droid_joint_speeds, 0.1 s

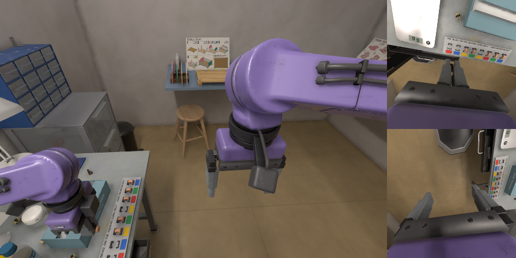R joints 152 39 67 116 -5 -109 102, 341 -106 375, 0 0 -100, 0 100 0, 94. L joints 147 65 42 134 -41 -96 -4, 366 236 204, 0 0 -100, 100 -1 0, 9. Torso joints 688. Base. Camera 137 -6 669, 80 -6 -60, -7 -100 0

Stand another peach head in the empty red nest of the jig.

[0.00, -0.01, 0.00, -0.01, 0.00, 0.00, 0.00, 0.00, -0.25, 0.07, -0.13, 0.09, -0.46, 0.27, -0.04, 0.92, 0.000, 0.000, 0.000, 0.00]
